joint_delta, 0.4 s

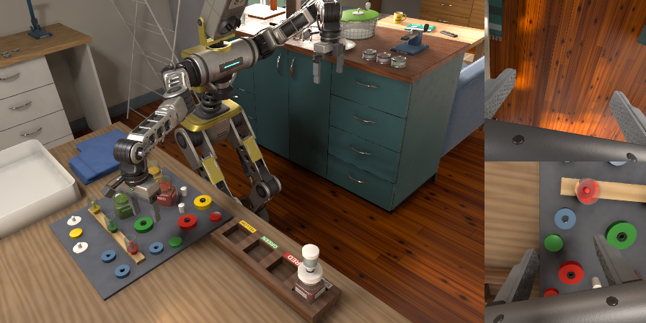R joints 99 25 97 39 77 89 8, 455 -615 155, 0 0 -100, -95 -32 0, 65. L joints 128 26 -109 77 -57 98 -133, 475 141 332, 0 0 -100, 0 100 0, 110. Torso joints 331. Base. Camera 1327 -933 894, -66 51 -56, 65 76 -8

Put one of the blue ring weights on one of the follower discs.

R399505560497543418499491 L500501500501500500500500 B500500500
